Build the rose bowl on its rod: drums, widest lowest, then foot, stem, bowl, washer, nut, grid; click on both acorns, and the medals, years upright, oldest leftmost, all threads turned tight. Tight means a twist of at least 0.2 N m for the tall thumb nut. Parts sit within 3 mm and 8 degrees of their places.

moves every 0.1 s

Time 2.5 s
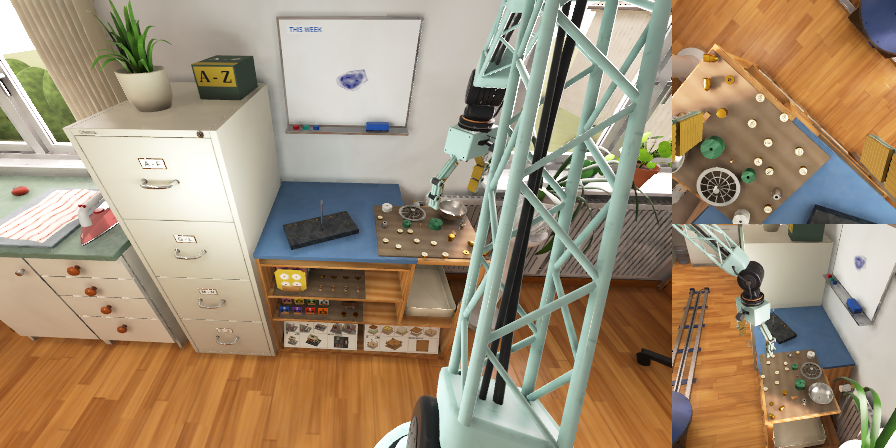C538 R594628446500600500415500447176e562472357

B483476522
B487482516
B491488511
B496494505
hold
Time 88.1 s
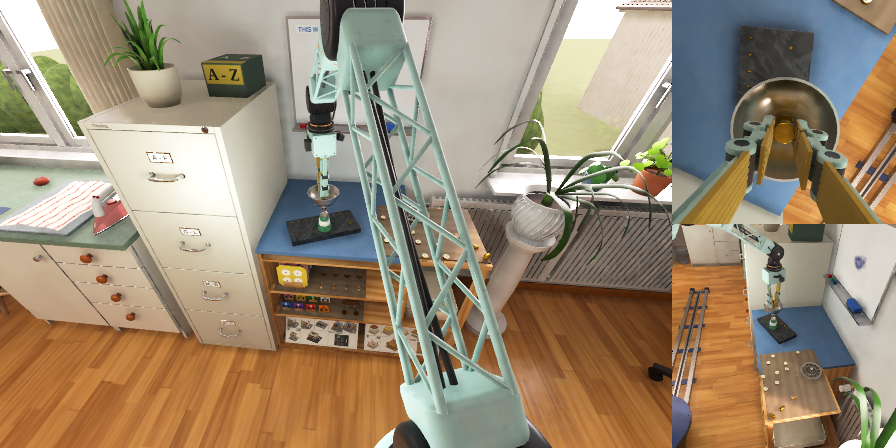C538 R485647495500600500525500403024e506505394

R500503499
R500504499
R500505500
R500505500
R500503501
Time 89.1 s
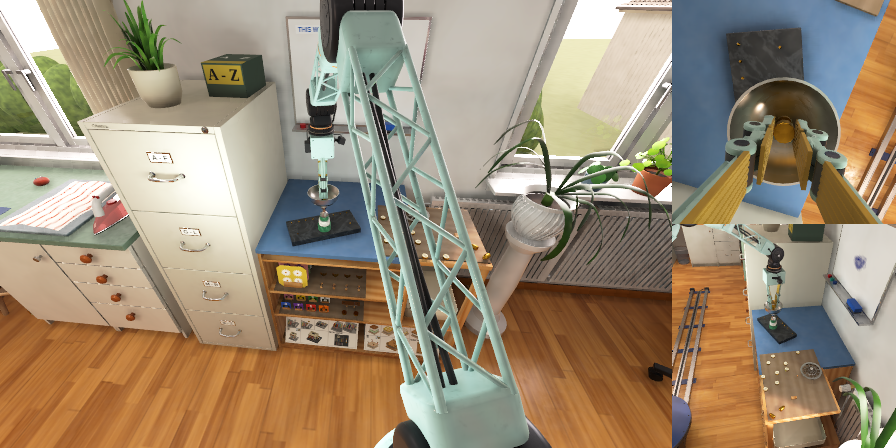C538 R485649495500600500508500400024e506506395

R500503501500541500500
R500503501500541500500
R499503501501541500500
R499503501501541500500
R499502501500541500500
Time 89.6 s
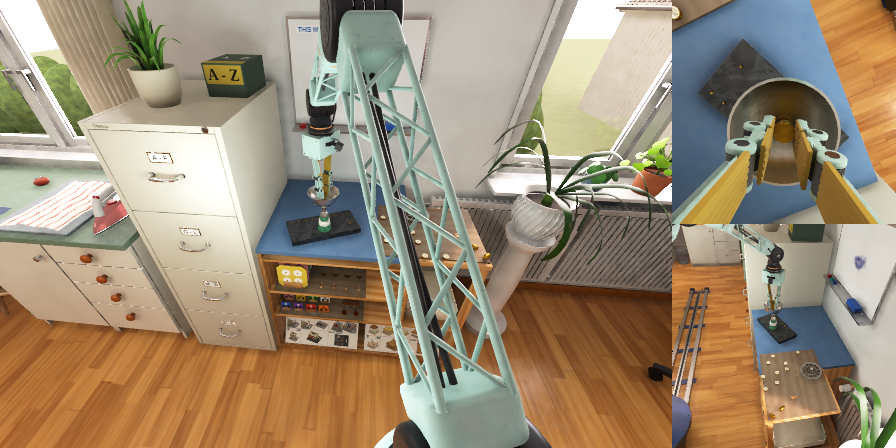C538 R485649495500600500432500427024e506506395

R500502501500541500500
R499502501501541500500
R499503500501541500500
R499503501500541500500
R499503501500540500500
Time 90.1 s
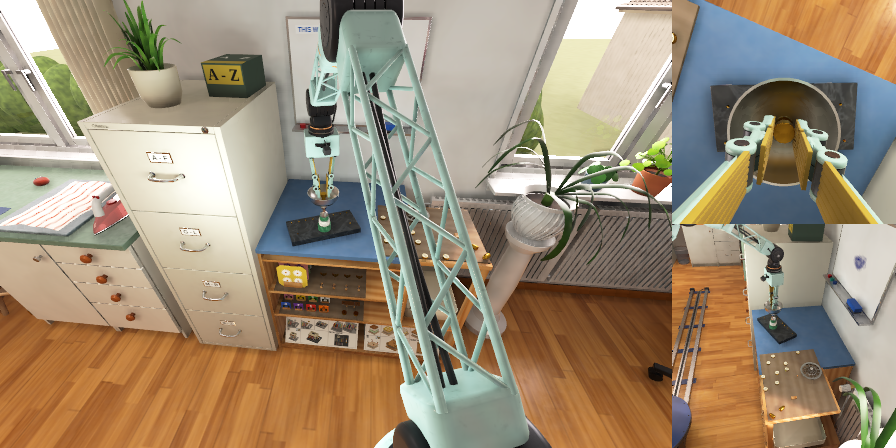C538 R485649495500600500400500494024e506506395

R499503501500541500500
R499503500501541500500
R499503501501541500500
R499503501500541500500
R499503501500541500500
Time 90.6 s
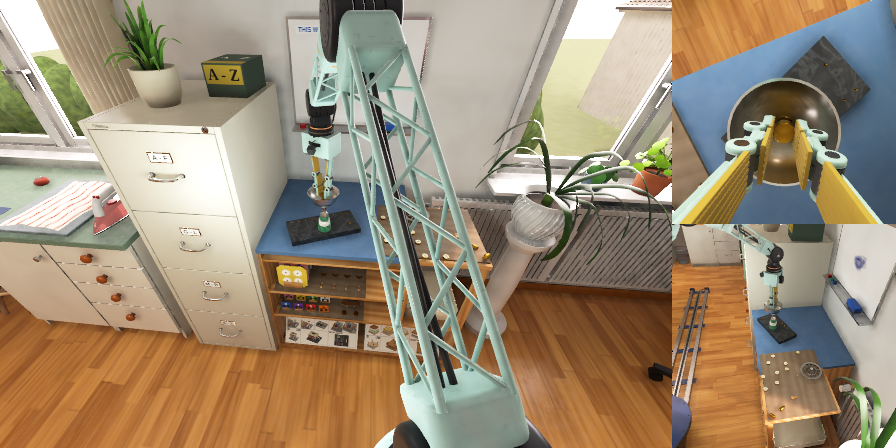C538 R485649495500600500423500564024e506506395

R499503501500541500500
R499503501500541500500
R499503501500541500500
R499503501501541500500
R499503501501541500500
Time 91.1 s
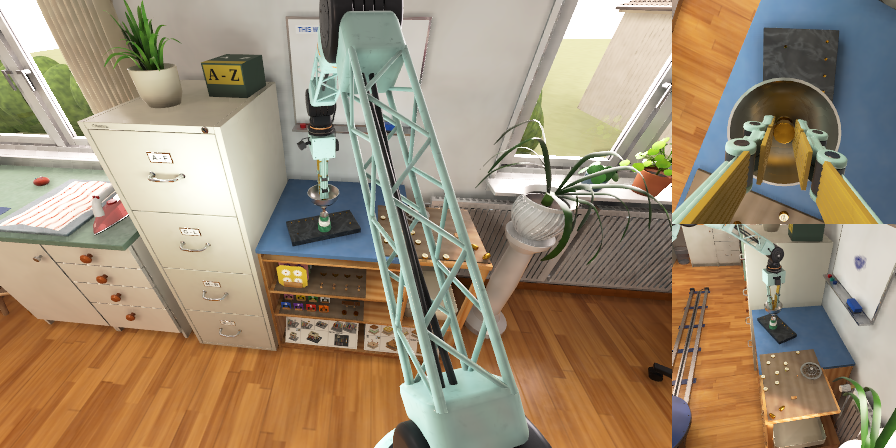C538 R485649495501600500488500599024e506506395

R499503501500540501500
R499503501500541501500
R499503501501541500500
R499503501501541500500
R499503501501541500500
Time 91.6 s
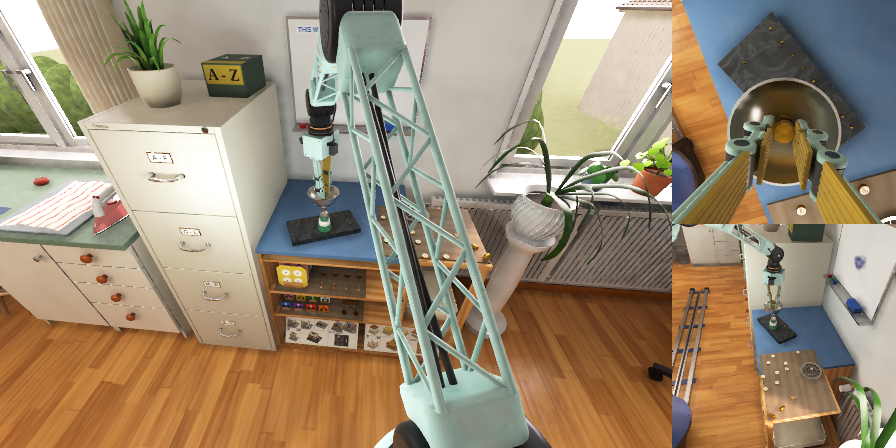C538 R485649495501600500559500581024e506506395

R499503501501541500500
R499503501500538500510
R499503501500524500509
R499503501501509500500
hold
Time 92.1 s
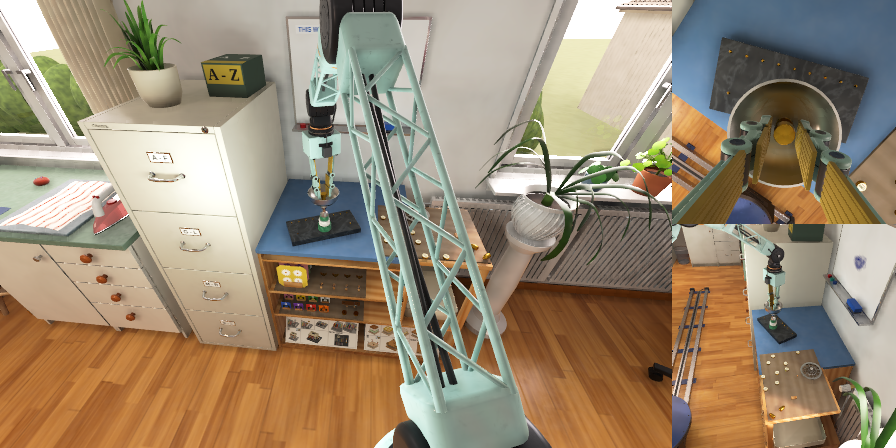C538 R485650495500600500591500541034e506507395

hold
hold
hold
R500500500500483500500
R500500500500465500500
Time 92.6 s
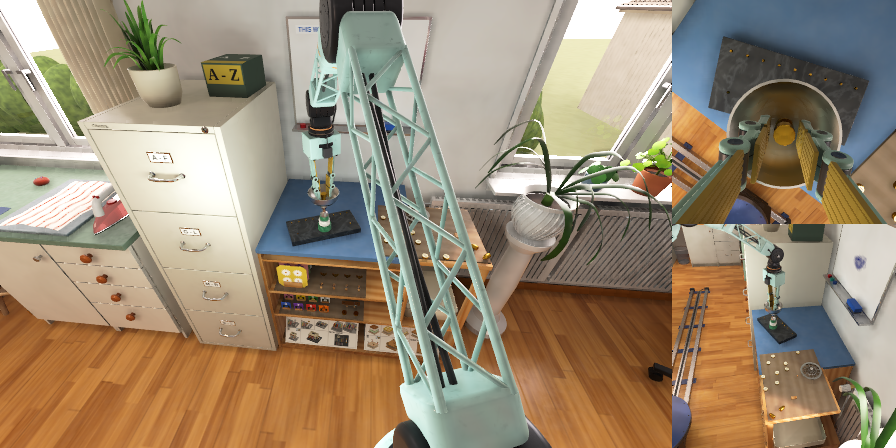C538 R485650495500600500587500549034e506506395

R500500500500458500500
R500500500500458500500
R500500500500458500500
R500500500500458500500
R500500500500459500500
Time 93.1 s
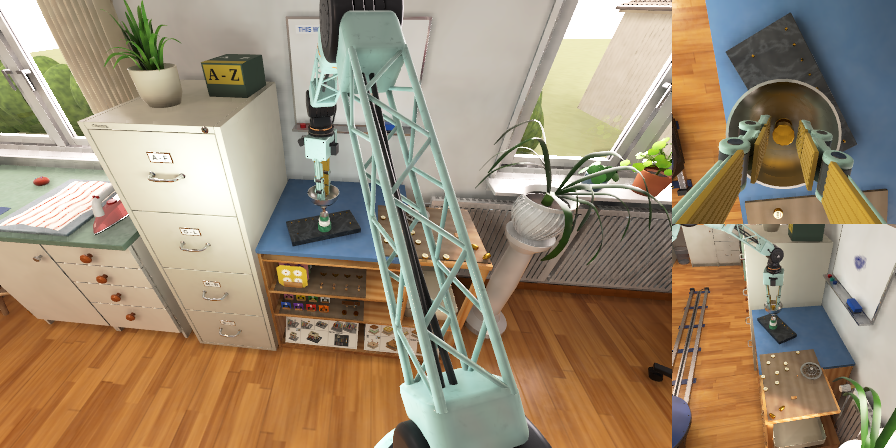C538 R485650495500600500527500596034e506506394

R500500500499459500500
R500500500499458500500
R500500500500458500500
R500500500500459500500
R500500500500459500500
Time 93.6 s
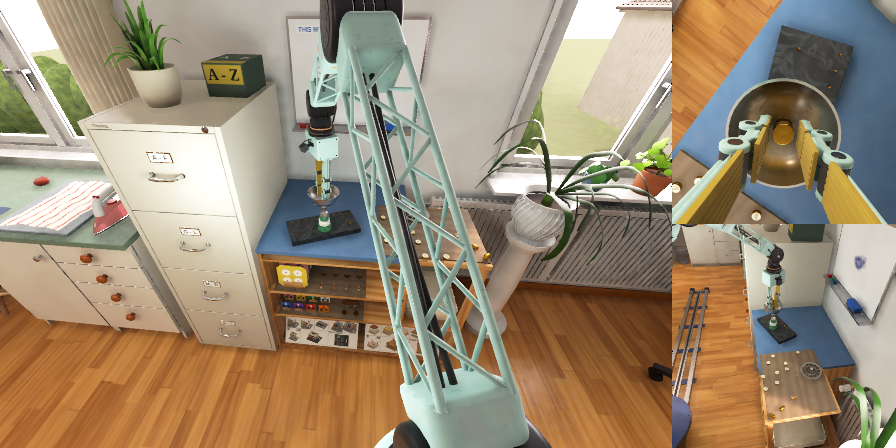C538 R485650495500600500451500587034e506506395

R500501500500458500500
R500500500500458500500
R500499500500458500500
R500500500500459500500
R500500500500459500500
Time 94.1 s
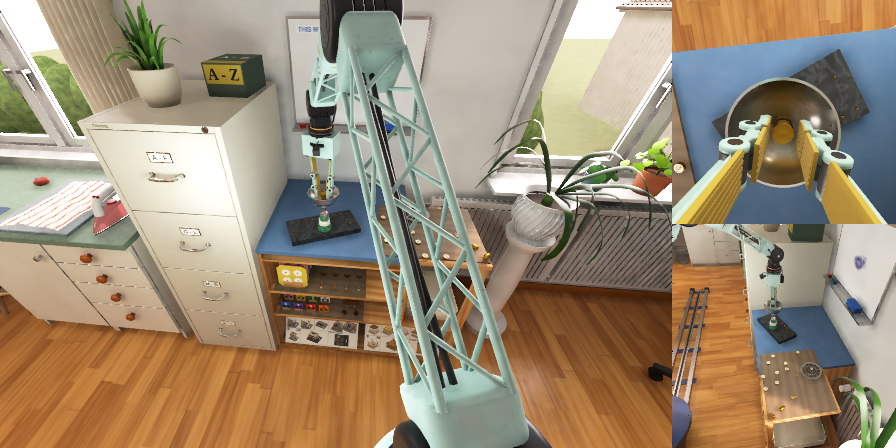C538 R485650495500600500404500528034e506506395

R500500500500458500500
R500500500500458500500
R500500500500458500500
R500500500500458500500
R500500500500459500500
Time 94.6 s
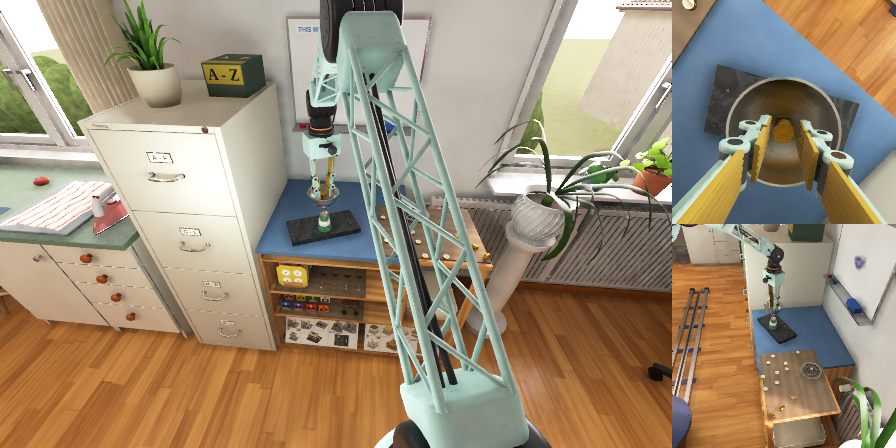C538 R485650495500600500413500451034e506506394

R500500500500459500500
R500500500500459500500
R500500500500458500500
R500500500500458500500
R500500500500459500500
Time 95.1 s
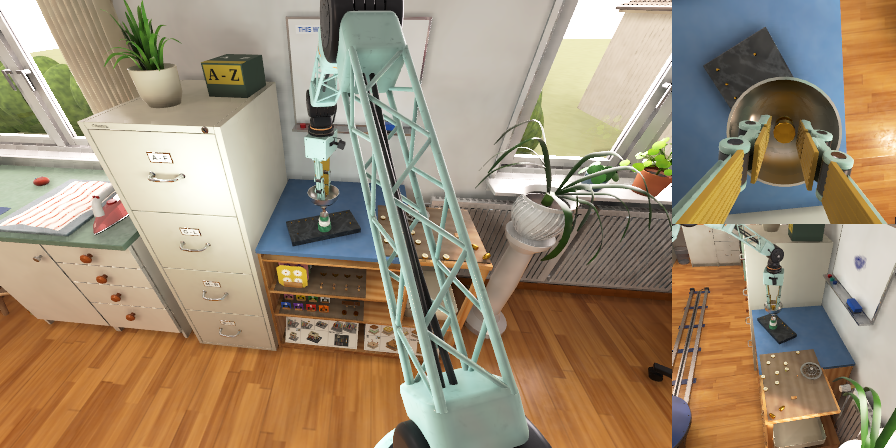C538 R485650495500600500472500404034e506506395

R500501500500459500500
R500500500500458500500
R500500500500458500500
R500500500500458500500
R500500500500459500500
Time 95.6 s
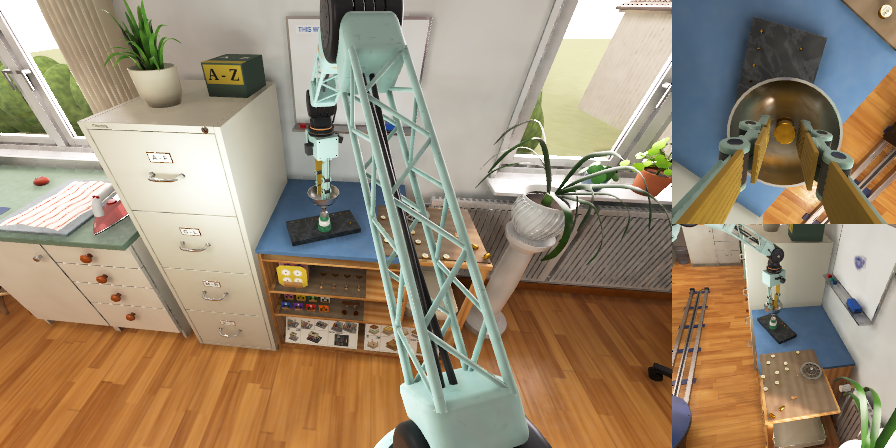C538 R485650495500600500541500409034e506506395

R500500500500459500500
R500500500500458500500
R500500500500458500500
R500500500500458500500
R500500500500459500500
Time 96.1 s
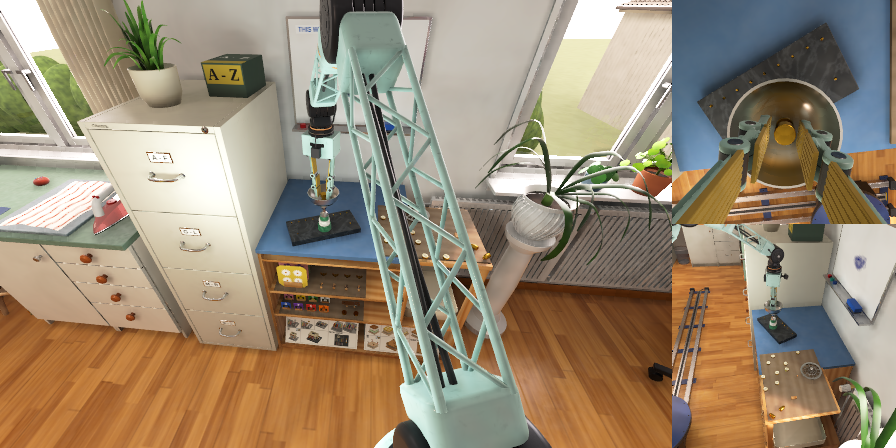C538 R485650495500600500596500472034e506506395

R500500500500468500500
R500500500500484500500
hold
hold
R500501500500501500480
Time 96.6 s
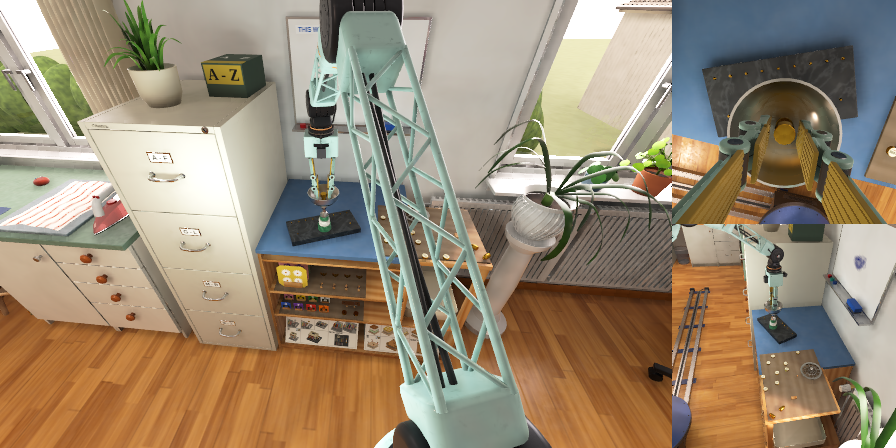C538 R485650495500600500600500501034e506506395

hold
R500500500
hold
hold
hold
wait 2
